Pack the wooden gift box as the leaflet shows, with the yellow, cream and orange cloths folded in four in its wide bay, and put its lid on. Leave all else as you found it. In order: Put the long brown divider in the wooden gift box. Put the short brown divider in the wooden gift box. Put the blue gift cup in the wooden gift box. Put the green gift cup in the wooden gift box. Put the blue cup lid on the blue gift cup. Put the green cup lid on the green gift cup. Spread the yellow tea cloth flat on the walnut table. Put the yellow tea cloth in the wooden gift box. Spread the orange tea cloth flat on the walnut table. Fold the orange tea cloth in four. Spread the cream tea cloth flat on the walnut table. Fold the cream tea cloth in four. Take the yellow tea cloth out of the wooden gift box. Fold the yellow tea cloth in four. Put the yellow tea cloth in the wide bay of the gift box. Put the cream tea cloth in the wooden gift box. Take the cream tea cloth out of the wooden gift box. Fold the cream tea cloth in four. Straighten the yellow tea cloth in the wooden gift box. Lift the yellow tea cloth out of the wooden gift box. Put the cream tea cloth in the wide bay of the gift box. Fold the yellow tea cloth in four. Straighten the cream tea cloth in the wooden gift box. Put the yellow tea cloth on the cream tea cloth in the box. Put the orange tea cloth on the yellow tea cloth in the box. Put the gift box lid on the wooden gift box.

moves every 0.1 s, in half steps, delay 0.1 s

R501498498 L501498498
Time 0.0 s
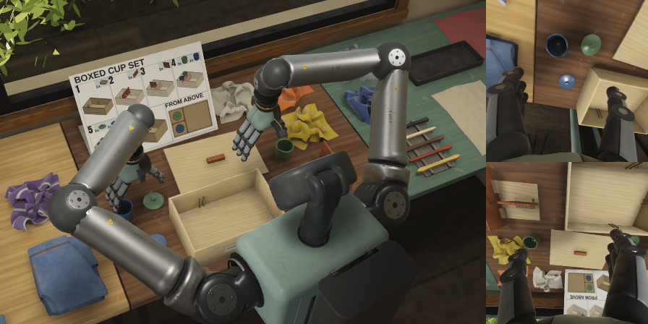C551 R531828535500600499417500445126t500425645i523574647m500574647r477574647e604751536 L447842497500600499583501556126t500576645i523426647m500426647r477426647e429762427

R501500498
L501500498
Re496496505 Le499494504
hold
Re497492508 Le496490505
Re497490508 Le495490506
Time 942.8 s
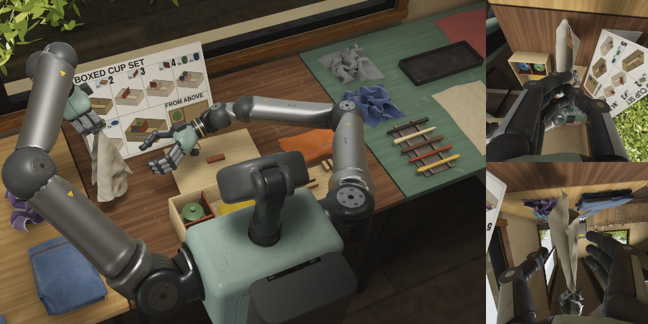C551 R453844530416531456546499411060t500460645i523538647m500538647r477538646e588806538 L421795514531594513457502590000t500502644i523499645m500489649r477499645e413735428

R500498497
hold
hold
hold
hold
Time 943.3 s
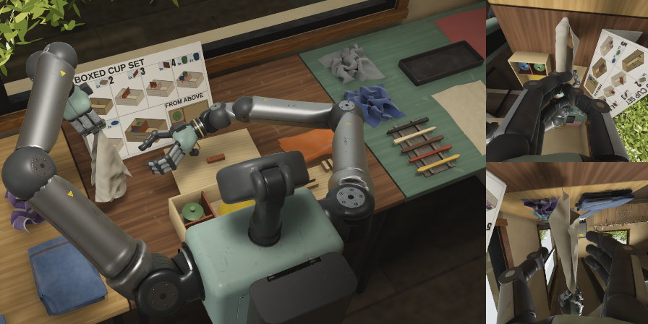C551 R452844529416531456546499411060t500460645i523538647m500538647r477538646e588806538 L421795514531594513457502590000t500502644i523499645m500489649r477499645e413735428

hold
hold
hold
hold
hold
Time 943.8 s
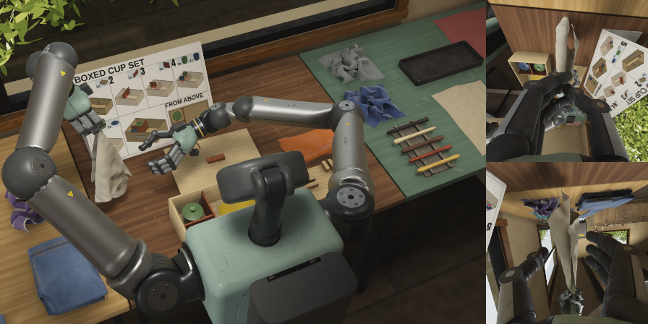C551 R453844529416531456546499411060t500460645i523538647m500538647r477538646e588806538 L421795514531594513457502590000t500502644i523499645m500489649r477499645e413735428

hold
hold
hold
hold
hold
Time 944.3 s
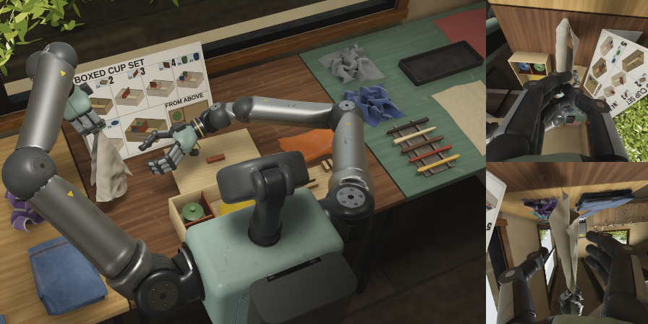C551 R453844529416531456546499411060t500460645i523538647m500538647r477538646e588806538 L421795514531594513457502590000t500502644i523499645m500489649r477499645e413735428

hold
hold
hold
hold
hold
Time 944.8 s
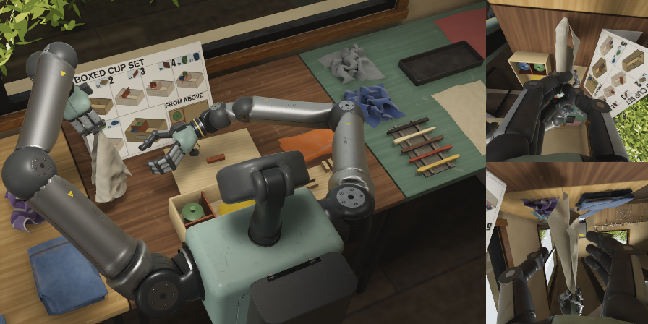C551 R453844529416531456546499411060t500460645i523538647m500538647r477538646e588806538 L421795514531594513457502590000t500502644i523499645m500489649r477499645e413735428

hold
hold
hold
hold
hold
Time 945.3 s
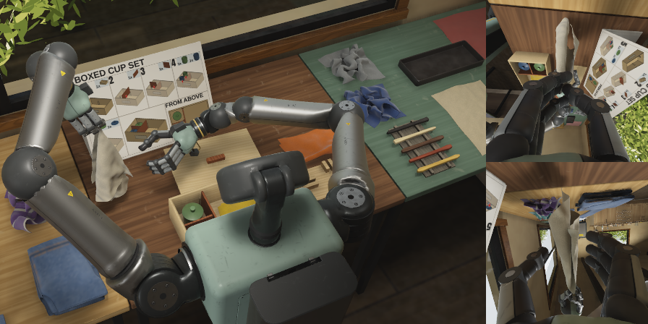C551 R453844529416531456546499411060t500460645i523538647m500538647r477538646e588806538 L421795514531594513457502590000t500502644i523499645m500489649r477499645e413735428

hold
hold
hold
L502498497500496500500
L502498497500494500500
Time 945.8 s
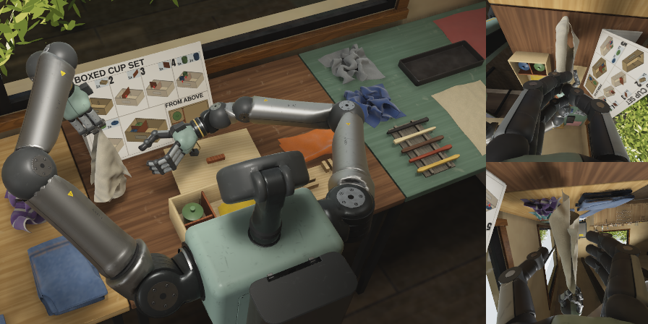C551 R453844529416531456546499411060t500460645i523538647m500538647r477538646e588806538 L421795514531594513457502590000t500502644i523499645m500489649r477499645e413735428

L502498494500490500500
L502498494500486500500
L504498495500482500500
L505498494500480500500
L506498492500478500500
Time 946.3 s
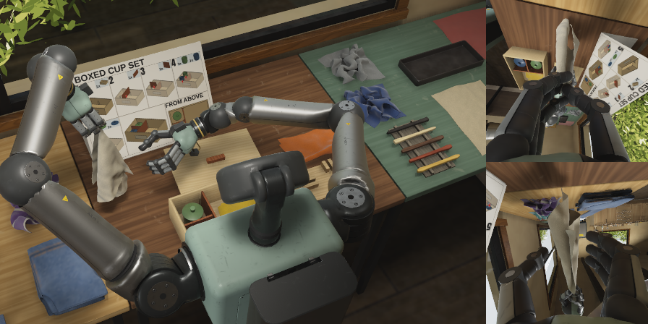C551 R453844529416531456546499411060t500460645i523538647m500538647r477538646e588806538 L421795513529594517445502584000t500501644i523499645m500489649r477499645e409737424

L503496492501478498500
L505496494501478498500
L505498494500480500500
L505498494500480500500
L505496494500478500500
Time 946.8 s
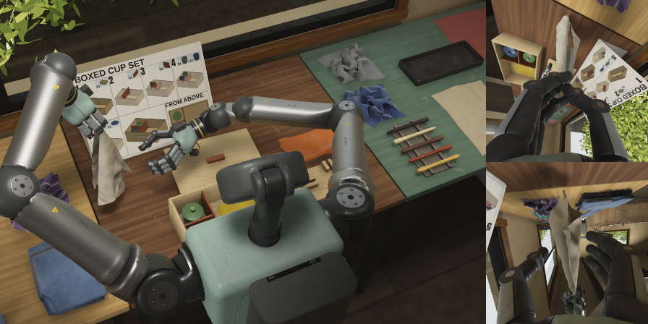C551 R452844529416531456546499411060t500460645i523538647m500538647r477538646e588806538 L422795512525594523429502571000t500501644i523499645m500489649r477499645e406740419

L505496494500478500500
L506496492500478500500
L505498491500480500500
L505498494500480500500e504494488
L505496494500478500500e510486487
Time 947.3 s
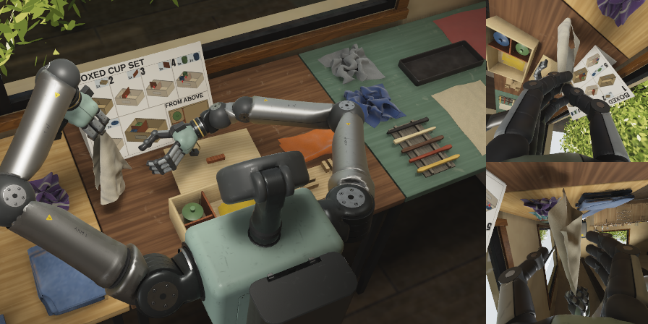C551 R452844529416531456546499411060t500460645i523538647m500538647r477538646e588806538 L422795511520594528416502555000t500501644i523499645m500489649r477499645e404741415

L505496494500478500500e505492491
L505496494500482500500
L504498495500484500500
L504498495500486500500
L504498495500488500500
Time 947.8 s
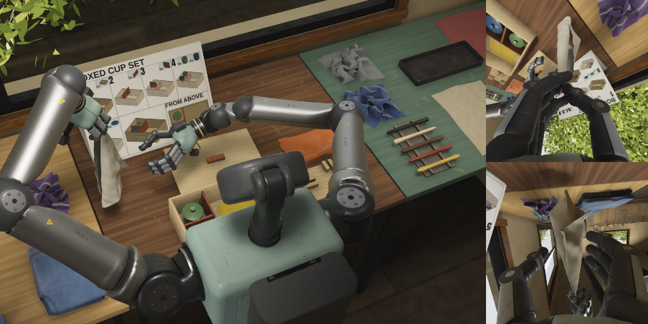C551 R452844529416531456546499411060t500460645i523538647m500538647r477538646e588806538 L423794510515594531408502539000t500501644i523499645m500489649r477499645e404740413

L504498495500492500500
L502498497500494500500
hold
hold
hold
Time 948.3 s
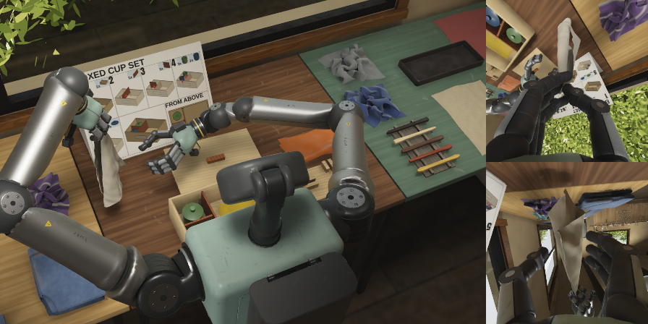C551 R452844529416531456546499411060t500460645i523538647m500538647r477538646e588806538 L423794509513594532406502533000t500501644i523499645m500489649r477499645e404740412

hold
hold
hold
hold
hold
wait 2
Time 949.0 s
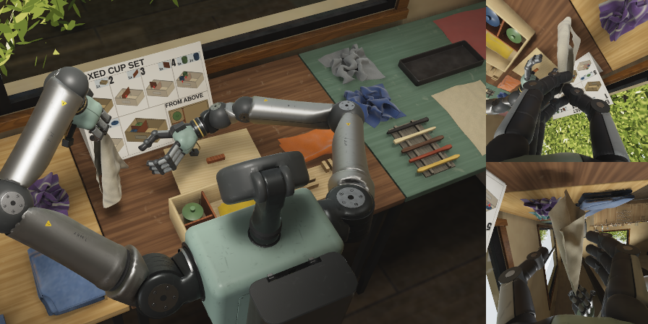C551 R452844529416531456546499411060t500460645i523538647m500538647r477538646e588806538 L423794509513594532406502533000t500501644i523499645m500489649r477499645e404740412

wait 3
R498498496500502500500t500502500i500498500m500498500r500498500
R494500495500504500500t500505500i500495500m500495500r500495500
R491500493500504500500t500509500i500491500m500491500r500491500
R486500492500504500500t500511500i500489500m500489500r500489500
R483502489500506500500t500502500i500499500m500499500r500499500
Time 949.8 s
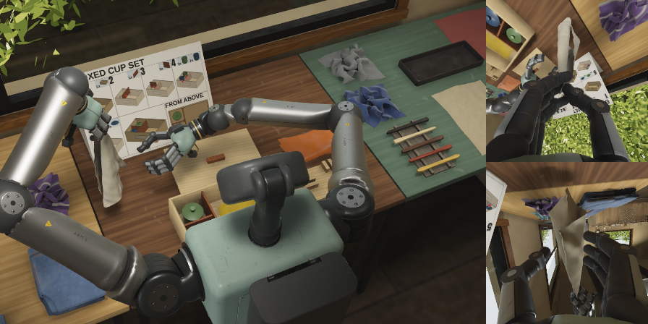C551 R450844528414531459543499410046t500467645i523530647m500531647r477530647e586807538 L423794509513594532406502533000t500501644i523499645m500489649r477499645e404740412

R481504488500508500500t500505499i500498500m500498500r500498500
R479502488500508500500t500502500i500498500m500499500r500499500
R477502487500506500500t500505500i500495500m500495500r500495500 L504498498
R477504487500506500500t500505500i500495500m500495500r500495500
R479506491t500501500i500499500m500499500r500499500
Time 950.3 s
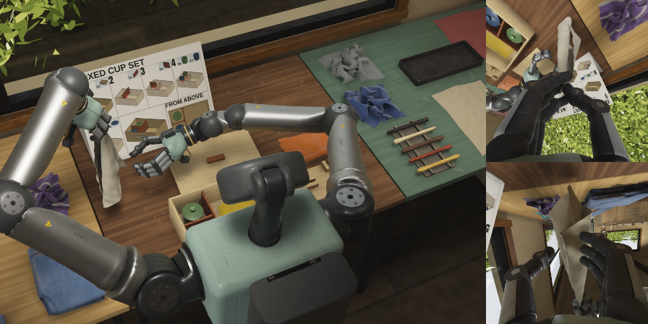C551 R443845526412531464537499407037t500472645i523526647m500527647r477526647e582809538 L423794509513594532406502533000t500501644i523499645m500489649r477499645e404740412

R479506488t500504499i500497499m500498499r500498499
R479506488502502501500t500501500i500499500m500499500r500499500
R480504490t500502500e480502500
R483504492t500505499i500498500m500498500r500498500e480500500
R488502493t500507498i500496499m500496499r500496499e483502499
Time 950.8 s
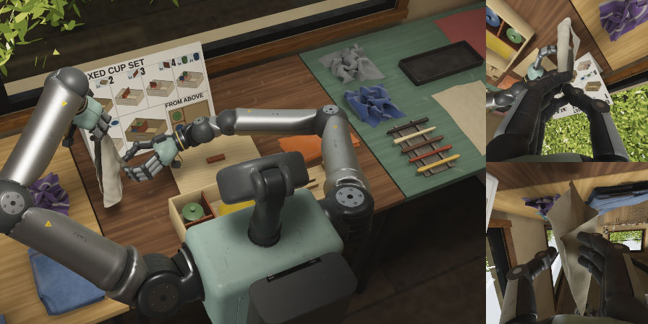C551 R437847523412531465536500407032t500475645i523524647m500525646r477524646e577810538 L423794509513594532406502533000t500501644i523499645m500489649r477499645e404740412

R489502494t500499500i500499500m500499500r500499500e486504499
R494502495t500497501i500501500e488506499
R497500498e493500499
R500498497
hold
